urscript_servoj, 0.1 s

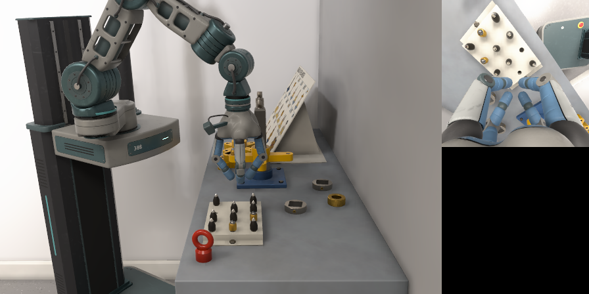R joints 53 -73 27 108 -1 45 -107, 514 0 103, -1 1 -100, -61 79 1, 24, tips 0 -22 158, 22 0 157, 0 22 157, -22 0 158. Torso joints 573. Base. Camera 1111 -841 482, -59 76 -29, 80 60 -4
servoj([0.9263, -1.2789, 0.4747, 1.8829, -0.0104, 0.7889, -1.8634])
rq_move(217)
set_thumb([0.000, -0.022, 0.158])
set_index([0.022, 0.000, 0.157])
set_middle([0.000, 0.022, 0.157])
set_ring([-0.022, 0.000, 0.158])
set_torso([0.573])
set_base([0.000, 0.000, 0.0000])

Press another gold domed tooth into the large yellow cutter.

servoj([0.9191, -1.1744, 0.5748, 1.7662, -0.0029, 0.8003, -2.1325])
set_index([0.021, 0.000, 0.157])
set_base([0.000, 0.000, 0.0004])
